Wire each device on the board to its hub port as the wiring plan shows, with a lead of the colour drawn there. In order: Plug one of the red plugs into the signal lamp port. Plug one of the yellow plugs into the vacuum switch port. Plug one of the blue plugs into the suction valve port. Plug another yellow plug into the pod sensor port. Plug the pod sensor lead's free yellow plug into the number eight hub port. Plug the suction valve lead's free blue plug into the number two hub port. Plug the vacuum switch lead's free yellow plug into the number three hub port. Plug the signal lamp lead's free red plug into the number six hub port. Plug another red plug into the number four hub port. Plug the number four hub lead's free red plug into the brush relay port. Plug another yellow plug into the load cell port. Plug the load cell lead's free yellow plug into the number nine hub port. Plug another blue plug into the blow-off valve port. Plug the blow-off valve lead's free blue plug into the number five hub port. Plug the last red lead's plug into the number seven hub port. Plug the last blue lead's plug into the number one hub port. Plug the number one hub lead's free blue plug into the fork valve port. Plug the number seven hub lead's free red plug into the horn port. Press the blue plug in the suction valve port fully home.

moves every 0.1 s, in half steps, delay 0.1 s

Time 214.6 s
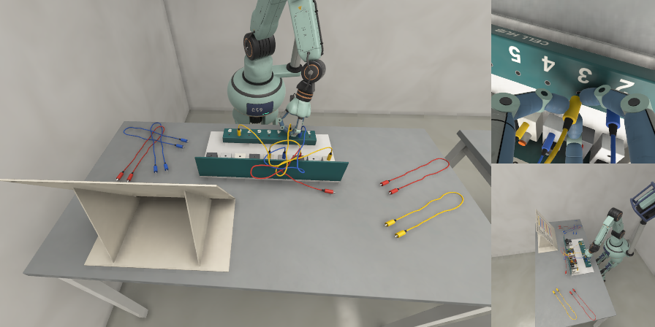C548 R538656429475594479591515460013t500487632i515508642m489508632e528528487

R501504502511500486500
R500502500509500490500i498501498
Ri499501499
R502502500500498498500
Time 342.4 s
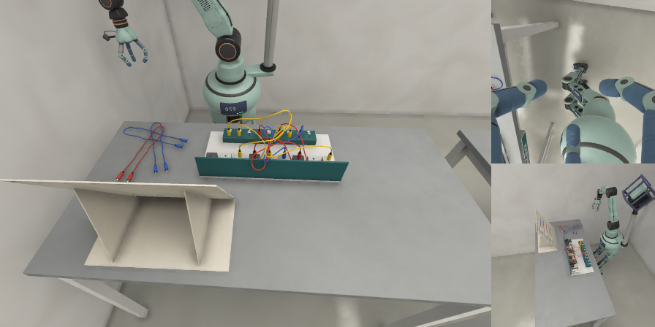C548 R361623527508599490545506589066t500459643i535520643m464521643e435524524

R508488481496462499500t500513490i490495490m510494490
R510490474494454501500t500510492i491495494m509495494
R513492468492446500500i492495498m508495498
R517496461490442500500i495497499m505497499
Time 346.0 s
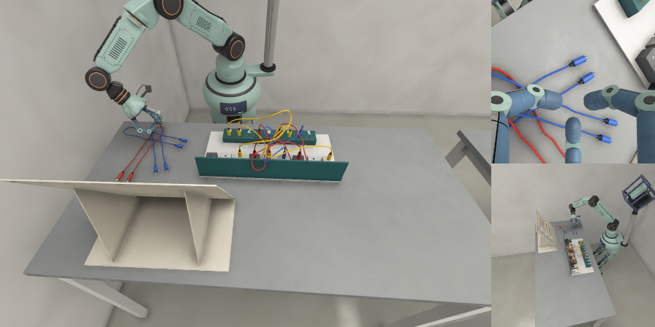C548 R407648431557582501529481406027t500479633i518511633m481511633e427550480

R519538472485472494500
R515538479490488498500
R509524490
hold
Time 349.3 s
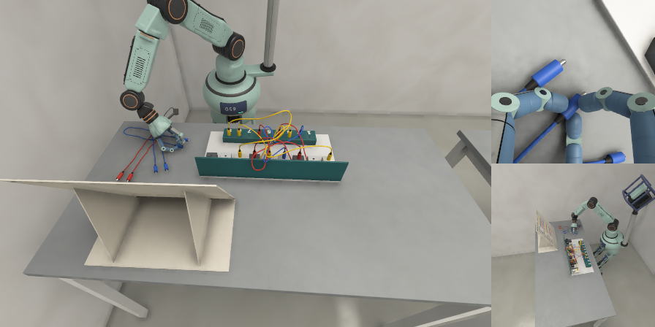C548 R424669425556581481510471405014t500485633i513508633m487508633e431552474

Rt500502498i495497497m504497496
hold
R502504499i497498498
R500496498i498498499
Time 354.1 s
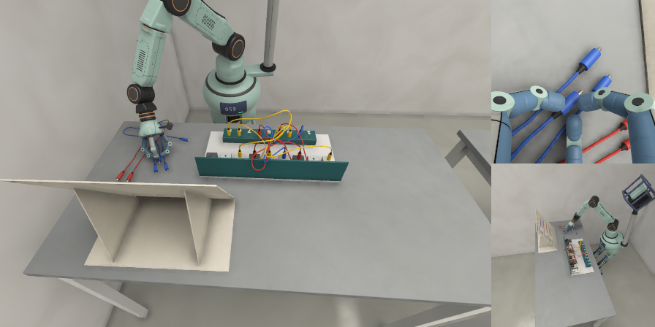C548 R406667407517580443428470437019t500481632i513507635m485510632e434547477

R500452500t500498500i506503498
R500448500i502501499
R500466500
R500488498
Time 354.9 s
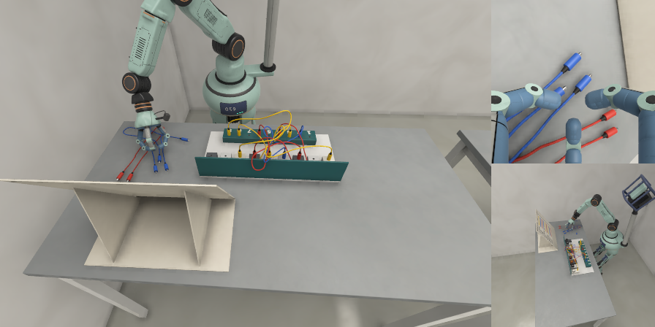C548 R407656406517581443428470437030t500477632i520511633m481512632e438541481

R534520461500522502500
R542524452500528502500
R539526454500528500500
R526530467500518500500
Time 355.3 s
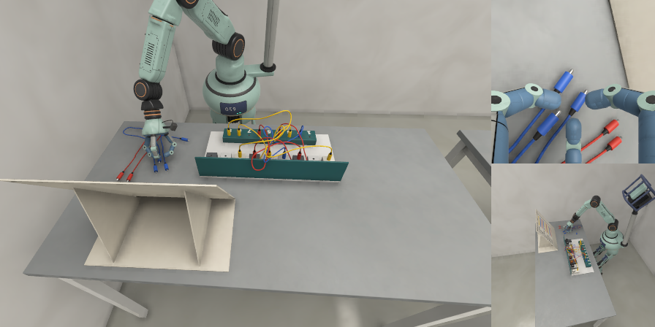C548 R414661397506581441418470451030t500477632i520511633m481512632e444543476

R513536480
R504530491
R501518496498498500500
R502508500498482500500
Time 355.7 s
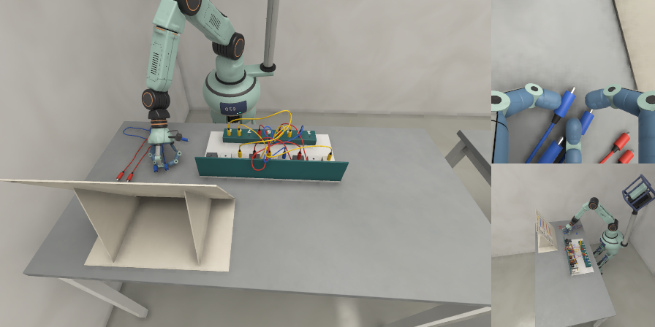C548 R416667394504581441417470453030t500477632i520511633m481512632e444547472

R501502502500464500500
R500502502500456500500
R501504502500460500500
R501508502500474500500
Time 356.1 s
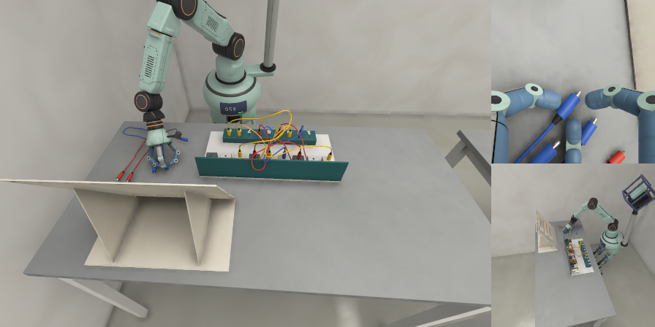C548 R416668395518581444431470434030t500477632i520511633m481512632e440549472

R501512502
hold
hold
R498510500500500500500t500497502
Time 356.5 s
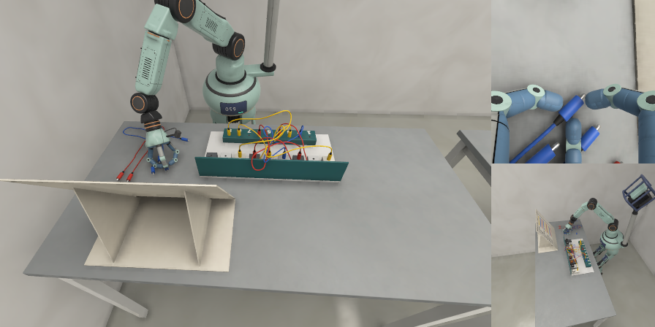C548 R417668395523581446436471429028t500479631i520511633m481512632e438551471

hold
Rt500496503
Rt500503502i496498500m504497500
hold
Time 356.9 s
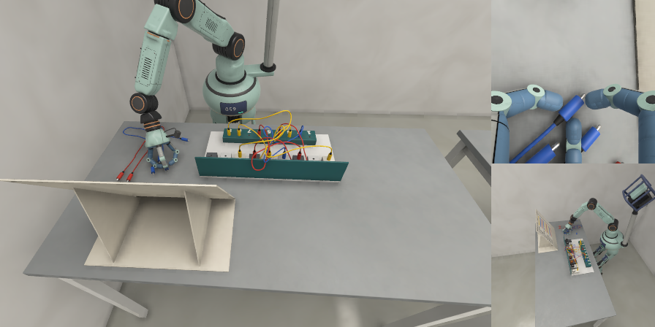C548 R417668395523581446436471429028t500479632i520511633m481512632e438551471

Rt500504501i496498500
R497508497t500504500i496498500m504497500
Rt500504500i496497500m504497500
Rt500504500i496497500m504497500
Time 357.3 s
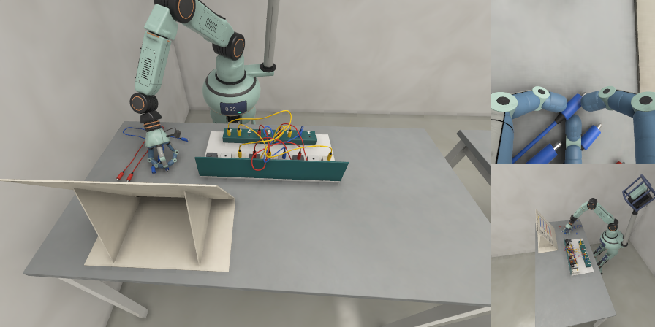C548 R417669395523581446436471429017t500484632i515509633m486509632e438551471

Rt500498500i496497500m499500500
Rt500499500i499500500m500499500
Rt500502498i496498497m504497497
Rt500504499i496498497m505497497
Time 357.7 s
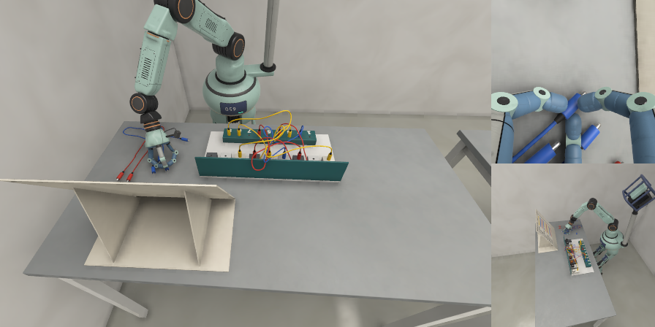C548 R417669395523581446436471429014t500485632i513507633m487508633e438551471

R500500500
R499490498m505496497
R499478498t500504497i498499499m505495496
R500466500t500505497i498499500m506494496
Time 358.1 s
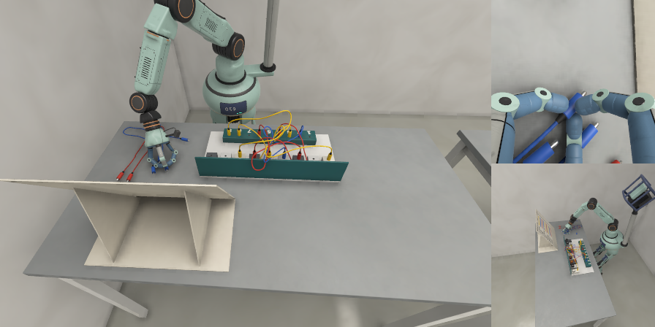C548 R417667395523581446436471429011t500486632i510505630m488508633e438551471

R500456500m506494495
R500454500
R500472500m506493495
R500490500
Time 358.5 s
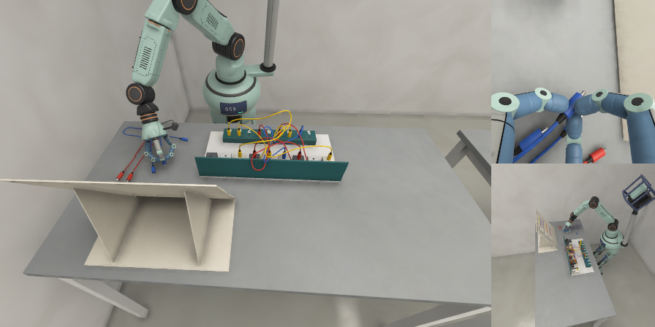C548 R417659395523581445436470429010t500486632i509505631m488508633e440546475

hold
hold
Ri505503504
Rt500505496i499500501
Ri497499500
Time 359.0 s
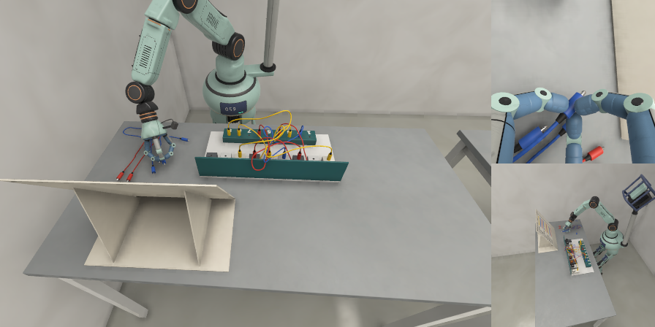C548 R417658395523581446436470429011t500486633i510505631m488508633e441545475

Ri497499500
Ri497499501
Ri497498500
hold
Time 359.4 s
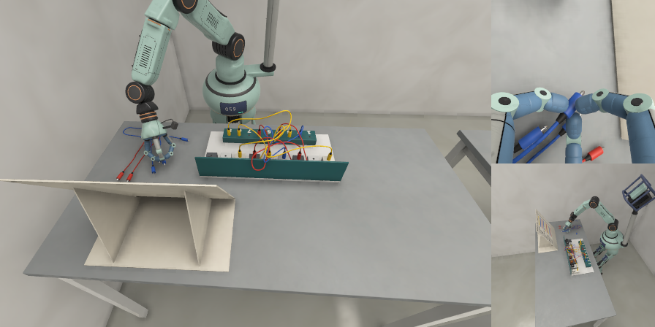C548 R417658395523581446436470429011t500485632i510506633m488508633e441545475

hold
hold
hold
hold
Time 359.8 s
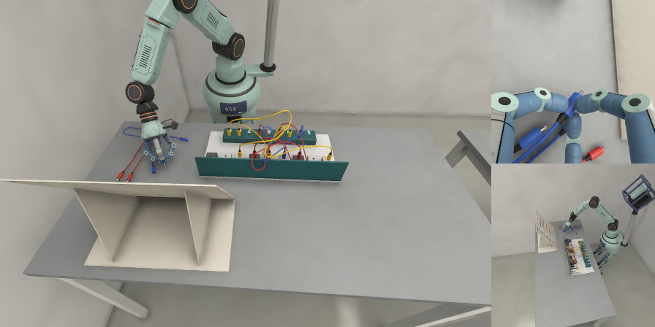C548 R417658395523581446436470429011t500485632i509505634m488508633e441545475

hold
hold
hold
hold
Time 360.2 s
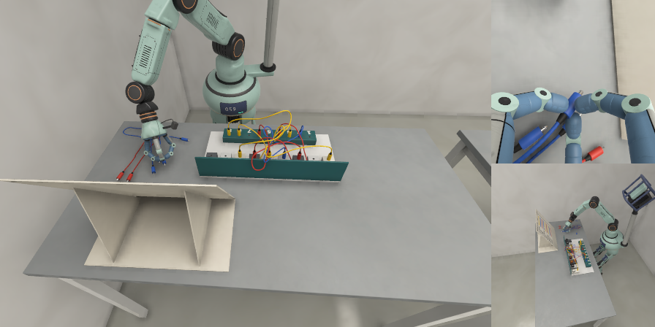C548 R417658395523581446436470429011t500486632i509505634m488508633e441545475

hold
hold
hold
hold
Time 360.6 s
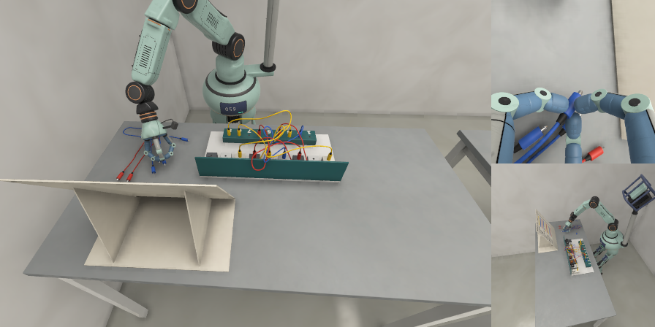C548 R417658395523581446436470429010t500486632i509505633m488508633e441545475

hold
hold
Ri501501502
hold
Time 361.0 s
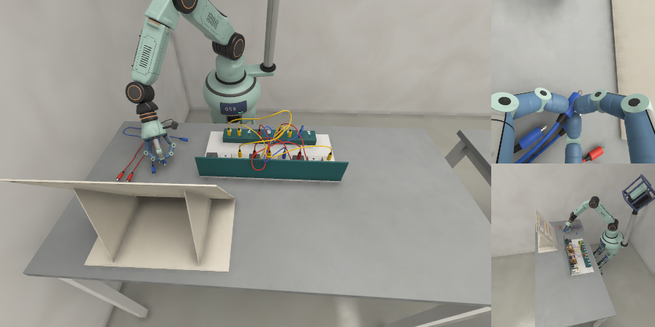C548 R417658395523581446436470429010t500486632i509505633m488508633e441545475

hold
Ri501501502
Ri501500502
hold
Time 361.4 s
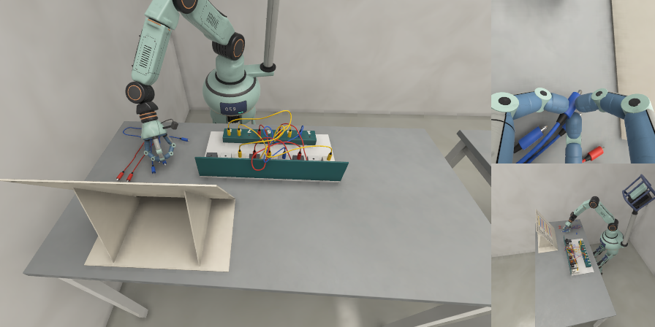C548 R417658395523581446436470429011t500486632i510506635m488508633e441545475

R507490504
R518472510500498500500
R531458524501490502500
R546452539503482505500
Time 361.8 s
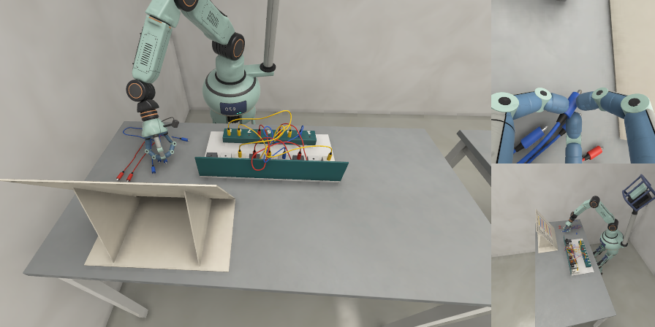C548 R419654397523581446437470428011t500486632i511506637m488508633e444541478

R558454552505474505500
R565460566507468504500
R567468575507464504500
R565478581507460504500
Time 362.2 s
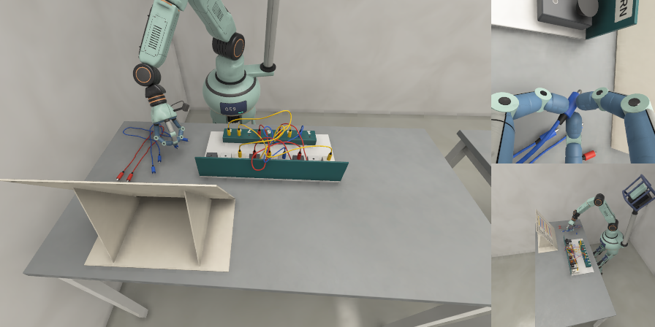C548 R430646407529583452451470418011t500486632i511506637m488508633e450533485

R563488584506458501500
R558496585504458499500
R554506586504456499500
R552514586504454499500
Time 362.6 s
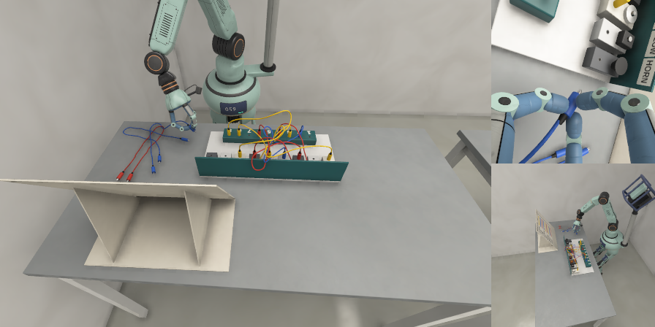C548 R445643428541585467481472406011t500486632i511506637m488508633e457526495

R548524585503454497500
R543532582501454494500
R538546576500452492500
R531560569500452490500
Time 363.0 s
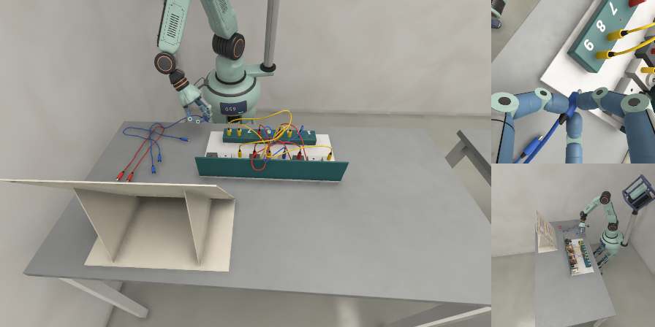C548 R454647444550585480509473404011t500486632i511506637m489508633e458525496

R522566554500462490500
R514568536500474492500
R508556518501486496500
R504544507500494500500
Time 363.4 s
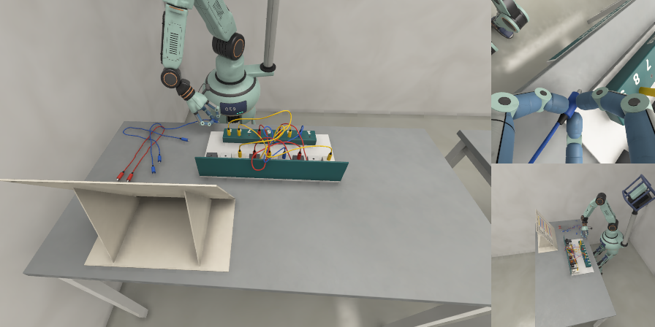C548 R460663457559580496534470411012t500486632i512506637m489508633e449535484

R501528502
hold
R500502500
Ri501502502
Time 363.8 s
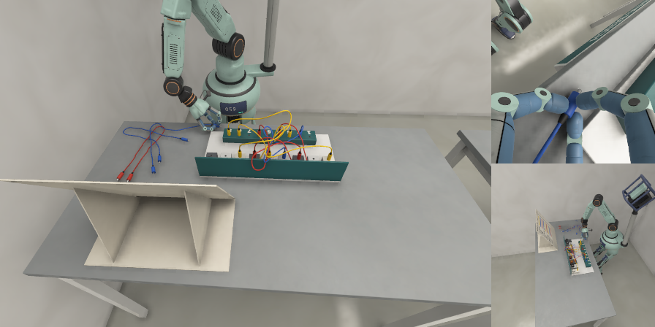C548 R460667458559580496535470411012t500486632i512506637m489509633e447537482

Ri500502502
Rt500503499i500501501m503496498
Rt500501500i499499499m500499500
R500500498t500498500i501500498m498501500
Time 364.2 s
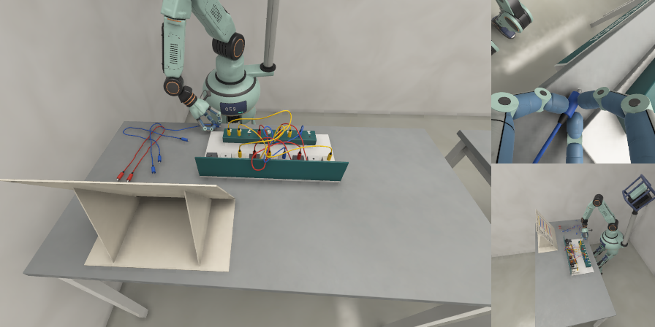C548 R460667458559581496535470411013t500485632i512507639m489509633e447537482

R500496498502500499500t500496499i503501498m496502499
R500488498t500490500i512507497m490505500
R500476498500500500500t500491500i509505497m489505500
R502462500t500496500i505503497m494502500
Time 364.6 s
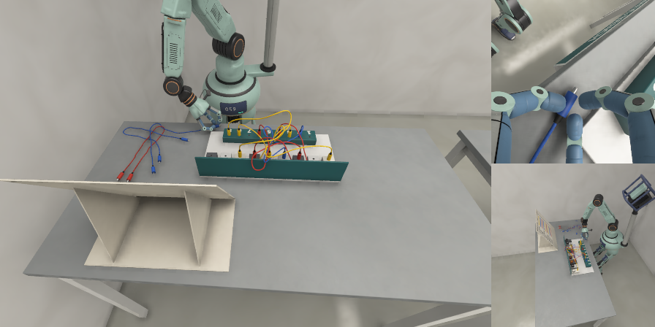C548 R461666457560580497535471411026t500478632i518510636m483511632e448535483

R500448500t500501500m499499500
R500454500
R500478500i499500499
hold
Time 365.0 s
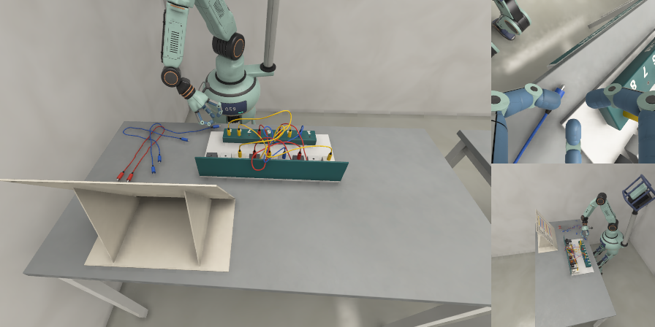C548 R461657457559581497535470411031t500477632i521512633m480512632e452530489

hold
hold
R486482497500504500500t500501500i498499499m502499499
R469466491500508500500t500504498i494496497m506497497
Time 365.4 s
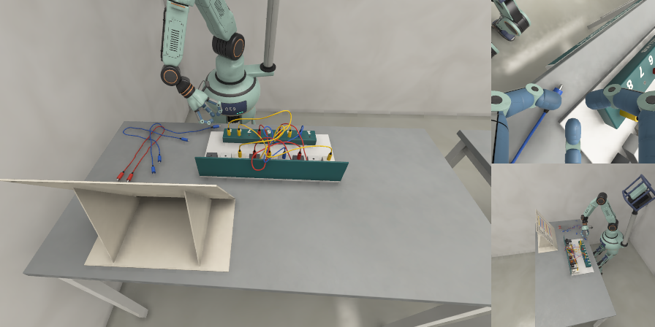C548 R461656457559580497535471411030t500478632i520512633m480511632e452530489

R447462482500512500500t500501500i497498499m502499499
R426468473500514500500t500504498i494497497m505497497
R412474465500516500500t500499502i502501502m498501502
R402482463500516500500
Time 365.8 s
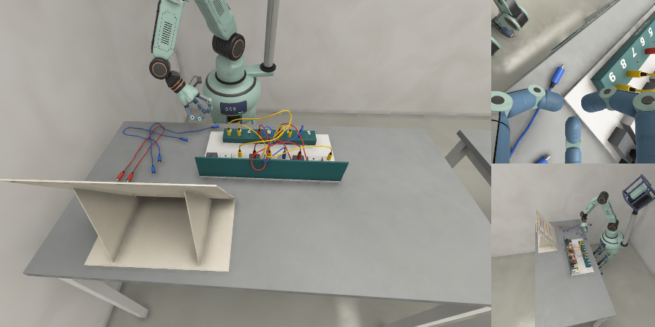C548 R450649453559580492528470409022t500480631i515509631m484509630e451529493

R400494463498516500500i504502502
R398504460498518500500t500499500
R410518463500516500500
R430532467500514500500
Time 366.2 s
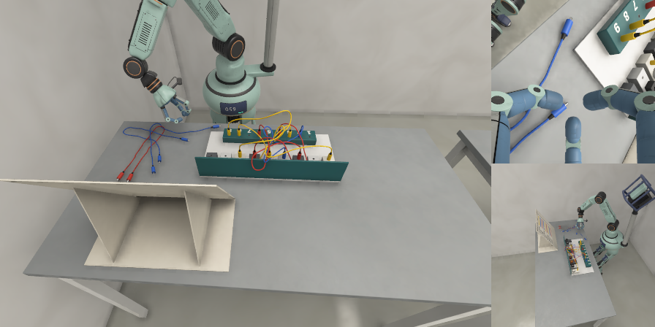C548 R428647445558580484516470406026t500479633i518510633m482510632e440534490

R456542476500510502500
R483544486
R497528495
R500510498
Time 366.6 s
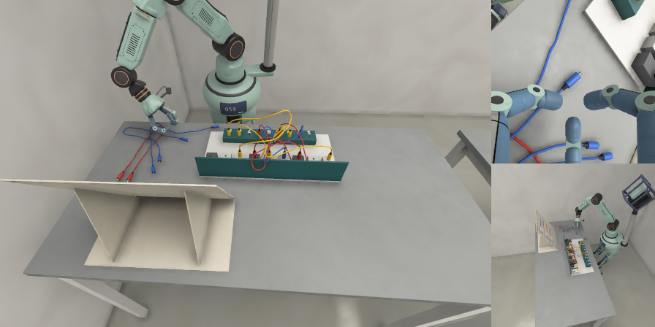C548 R418655439557580481510470405026t500479633i518511633m482511633e431542486

hold
hold
R534524487
R563546478
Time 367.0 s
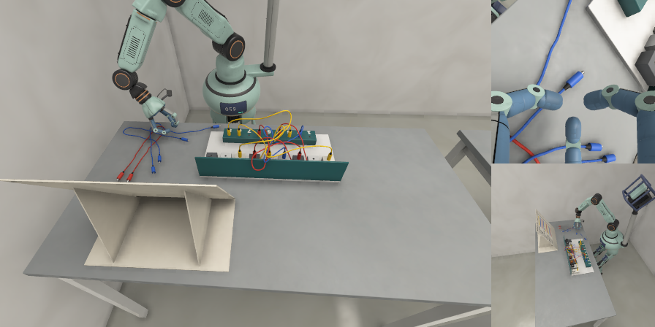C548 R418656439556580480510470405026t500479633i518511633m482511633e431542485

R554550482
R527540492
R511532496
R504524499
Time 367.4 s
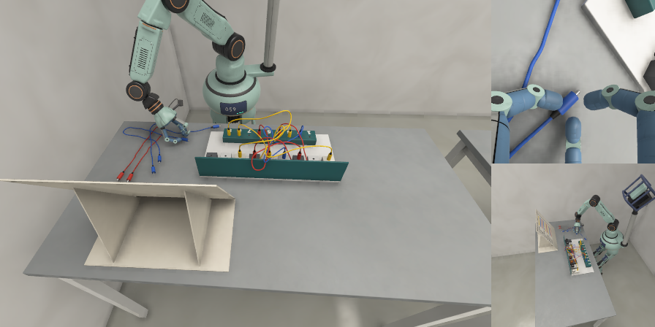C548 R428666435556580481510470405026t500479633i518511633m482511633e433546480

R502516500
R500512500
hold
R500510498
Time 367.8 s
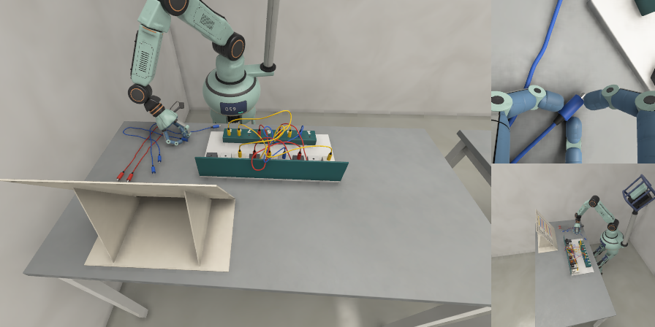C548 R428669436556581481510471405025t500480631i518511633m482511632e432547478

Rt500498502m499499500
Rt500497502
Rt500504502i496498500m503497500
Rt500504501
R500510498497500497500t500505501i496498500m503497500
Rt500504500i496497500m503497500
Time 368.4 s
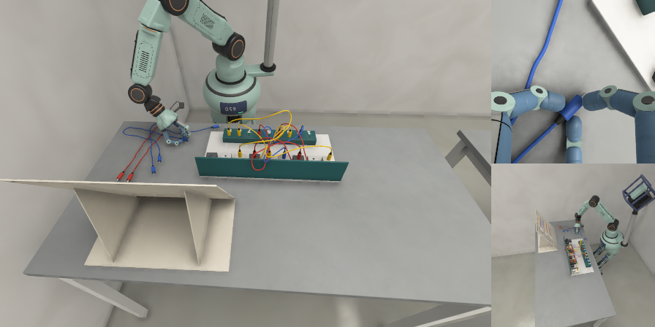C548 R428669436555581481510472405020t500483632i516509633m485510632e432547478

Rt500503501i496497500m503497501
Rt500498501i496497500m499499501
Rt500501499i497498498m501498498
Rt500503498i494497496m504496496
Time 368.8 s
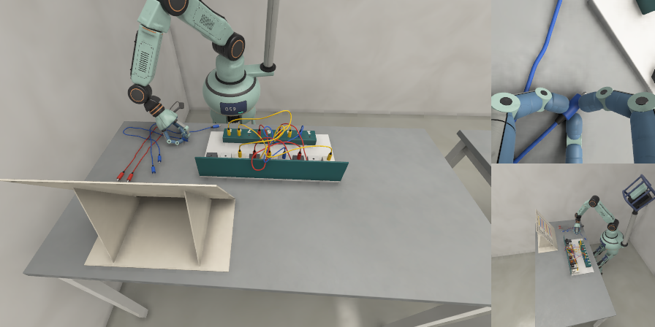C548 R428669436556581481509471405014t500486633i513508633m487509633e432548478

hold
R502506499m505496497
R502500499t500504498i495497498
R502492499t500505498m506495496
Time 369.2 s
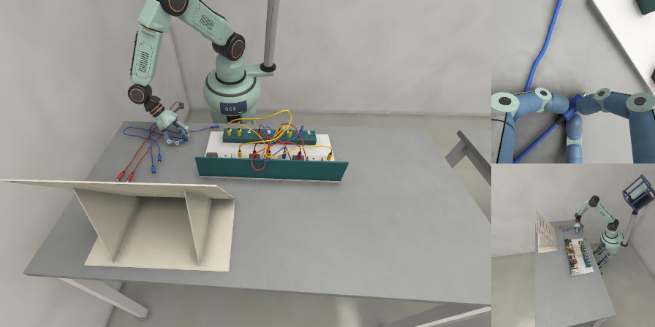C548 R428669436556581481509471405012t500486632i511506630m487509632e432548478

R502480499t500505497i495497498m507495496
R500466500i497499499m506495496
R500456500i498499499
R500454500
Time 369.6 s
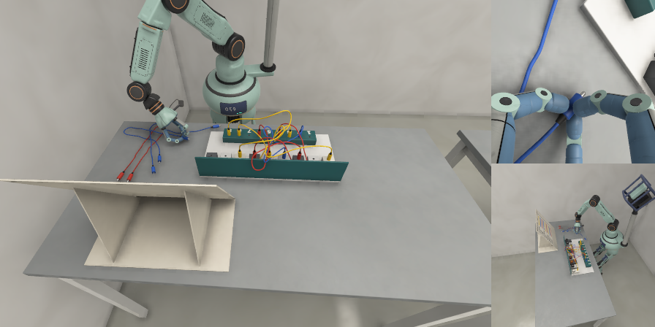C548 R428665435556580480509470405009t500486633i508504629m488509633e433545480

R500470500
hold
hold
hold
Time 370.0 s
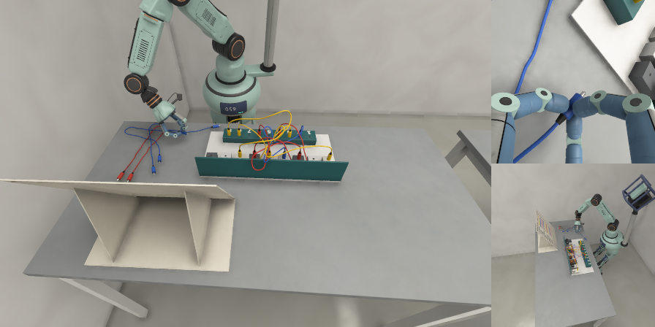C548 R428658435556580480509470405009t500486633i507504629m488509633e436541483

Ri505503504
hold
Ri502501502
Ri498499501
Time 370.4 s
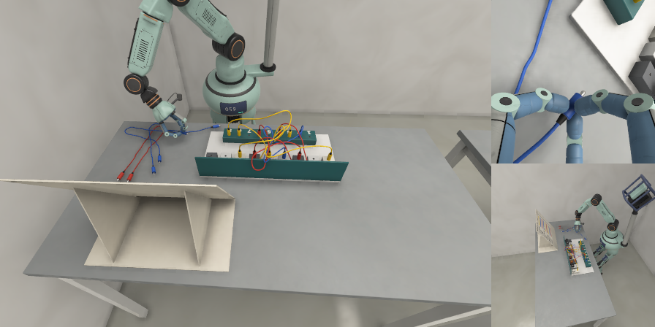C548 R428659435556580480509470405011t500486632i510506631m488509633e436542483

hold
hold
Ri497498501
hold
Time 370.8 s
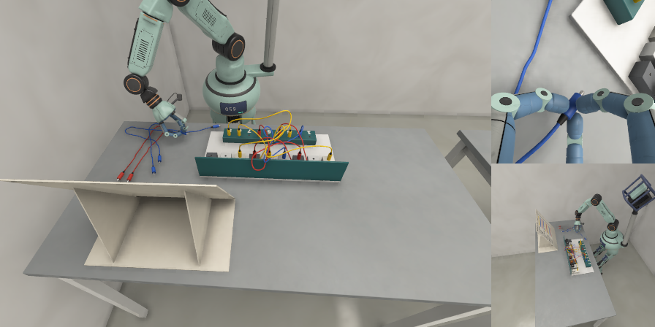C548 R428659435556580480509470405011t500486632i510506633m488509633e436542483

hold
hold
hold
R492478490
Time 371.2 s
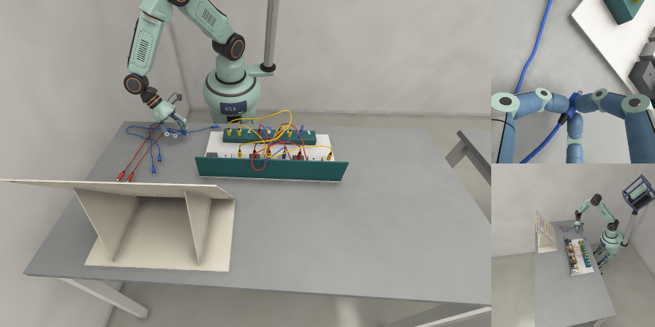C548 R428659435556580480509470405011t500486632i510506635m488509633e436542483

R484456480
R473440467501506502500
R461434456503512505500
R447434445503518505500
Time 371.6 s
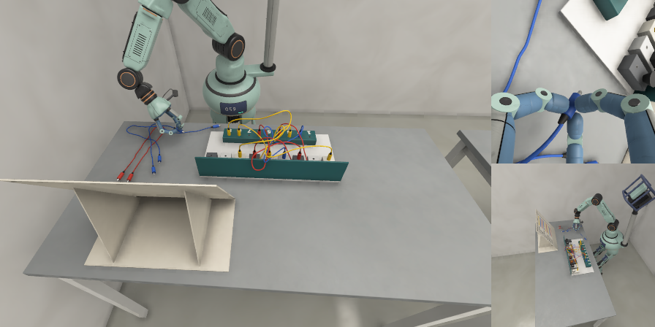C548 R424649430555581479507471405010t500486632i509505635m488509633e438539485

R437440436505522505500
R430452430505526505500
R424460429504528507500
R420470430503530507500
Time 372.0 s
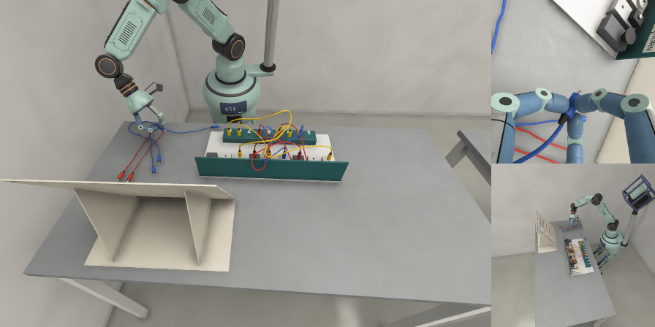C548 R412638418549584475494474404011t500486632i509505635m488509633e436541484

R417480432501532506500
R415490433501536506500
R414500435499538504500
R412510437497540503500
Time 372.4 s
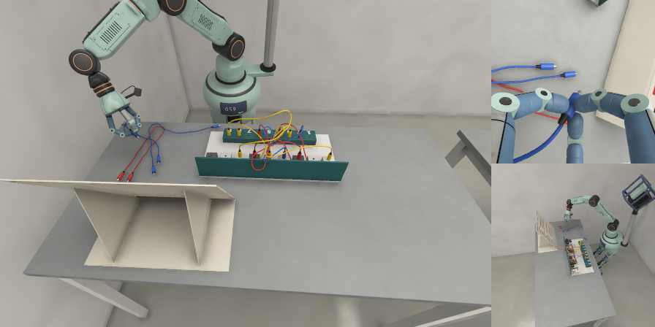C548 R394633403538587467473476407011t500486632i509505635m488510633e429549479

R412520439497542503500
R415530443495544503500
R418540448493544503500
R423552453491546502500
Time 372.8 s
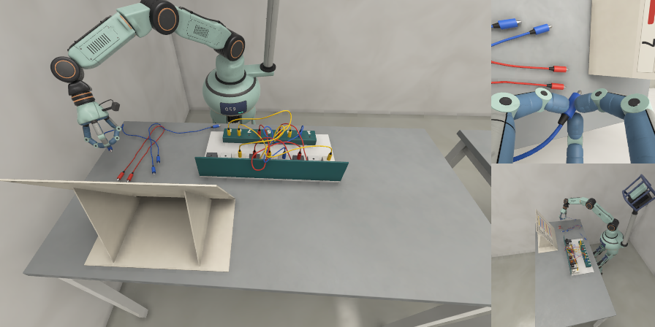C548 R373637388523587456443475421011t500486632i509505635m488510633e418566473

R427564459488546499500
R436576465486544497500
R445588471486542497500
R463584481490530498500
